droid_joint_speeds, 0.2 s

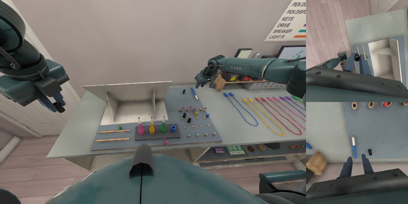R joints 96 42 -116 63 -87 54 13, 646 -364 139, 36 -5 -93, -15 98 -11, 28. L joints 133 60 -110 129 -74 101 -51, 344 271 328, 11 23 -97, 91 -42 0, 16. Torso joints 407. Base. Head -4 46. Camera 110 -6 556, 70 -5 -71, -8 -100 0

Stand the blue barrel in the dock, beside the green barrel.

[-0.56, -0.26, 0.24, -0.85, 0.21, -0.64, -0.07, 0.74, 0.00, 0.01, 0.00, 0.00, 0.00, 0.00, 0.00, 1.00, 0.000, 0.000, 0.000, 0.00, 0.00, 0.00]
